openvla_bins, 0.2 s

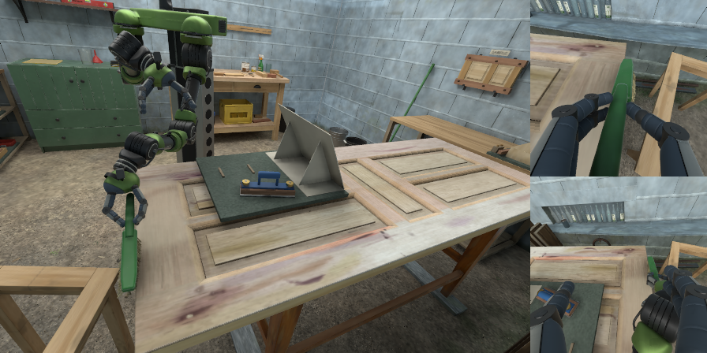R -286 -210 721, 36 88 -29, -85 19 -48, 124, tips 0 -71 146, 12 70 147, -12 70 146. L -376 122 675, 32 91 -25, -89 19 -42, 15, tips 0 16 144, 12 -16 146, -12 -16 146. Base. Camera 1373, 10 -86 -51

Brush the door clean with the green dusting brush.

129 128 128 128 128 128 251 128 128 128 128 128 128 128 128 128 174 109 163 128 128 128 0 128 128 128 128 128 128 128 128 128 128 128 128
